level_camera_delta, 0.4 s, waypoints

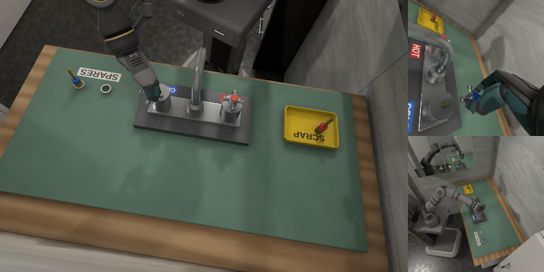R -97 466 299, 0 100 0, 54 0 -84, 8, tips 13 24 104, 13 53 105, 6 37 55. Base. Camera 616, 5 92 39, 100 -5 0

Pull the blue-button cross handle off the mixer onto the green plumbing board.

R483588428500516499492t501513496i502486496m500500498 B500500500
